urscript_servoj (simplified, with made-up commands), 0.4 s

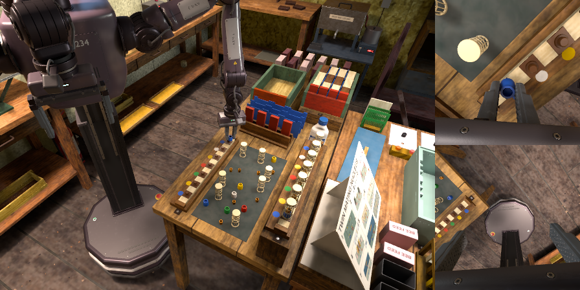R joints 165 -1 -141 98 -24 68 -165, 443 -11 495, 0 0 -100, 0 -100 0, 110. L joints -13 116 -57 117 -16 0 90, 194 502 82, 0 0 -100, -24 -97 0, 20. Torso joints 791. Base. Camera 986 46 864, -66 33 -68, 43 90 2
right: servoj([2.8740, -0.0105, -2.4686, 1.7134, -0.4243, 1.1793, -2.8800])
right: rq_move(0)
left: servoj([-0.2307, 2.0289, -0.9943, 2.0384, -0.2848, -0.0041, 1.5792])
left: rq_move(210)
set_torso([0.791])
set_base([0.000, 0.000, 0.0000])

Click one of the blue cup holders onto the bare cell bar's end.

right: servoj([2.8740, -0.0095, -2.4695, 1.7143, -0.4240, 1.1785, -2.8808])
left: servoj([-0.2483, 1.9963, -1.0630, 2.0184, -0.2148, -0.0282, 1.5361])
left: rq_move(234)
set_base([0.000, 0.000, -0.0001])
